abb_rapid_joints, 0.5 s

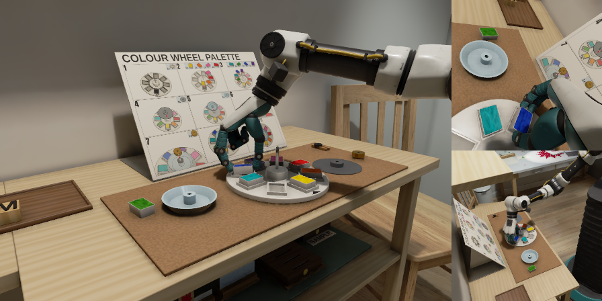R joints 15 34 84 50 -73 -19, 480 -399 43, -14 8 -99, 95 30 -11, 36, tips 16 21 125, 24 72 126, 6 72 125, -10 42 57, -22 41 51. Torso joints 386. Base. Camera 236 162 256, 43 -86 -29, -89 -45 -1
MoveAbsJ [15.2,33.8,84.5,49.5,-73.1,-19.3], vmax, fine, tool0;
g_MoveTo 36.1;
Set_thumb [15.9,20.8,124.7];
Set_index [23.8,71.7,125.7];
Set_middle [6.2,72.0,125.4];
Set_ring [-9.7,42.4,56.7];
Set_little [-22.0,41.4,51.3];
Set_torso [385.9];
Set_base [0.0,0.0,0.0];

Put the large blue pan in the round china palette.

MoveAbsJ [10.3,33.5,89.2,45.5,-66.0,-19.1], vmax, fine, tool0;
g_MoveTo 22.1;
Set_thumb [16.3,24.2,123.7];
Set_index [23.5,69.2,124.9];
Set_middle [6.2,70.5,124.8];
Set_ring [-9.6,40.8,61.7];
Set_little [-21.4,40.2,55.2];
